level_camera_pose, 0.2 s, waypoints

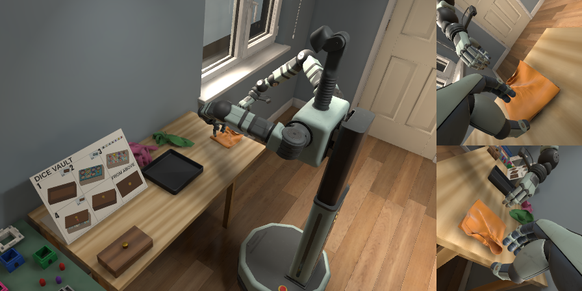R 220 1100 1680, -15 98 -12, -81 -19 -55, 31, tips 13 17 104, 18 61 105, 3 61 105, -10 61 102. L 88 1113 1523, 4 100 5, -67 6 -74, 40, tips 13 -13 104, 20 -65 105, 5 -66 105, -8 -34 55. Base. Camera 1194, 5 62 79, 100 -8 0
R555775670485598488419481445031t500500500i500500500m500500500r500500500 L522778631504600505433506426040t500500500i500500500m500500500r500500500 B500500500

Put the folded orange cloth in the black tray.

R555775670485598488419481444031m500501500 L526784636504600505431506428040
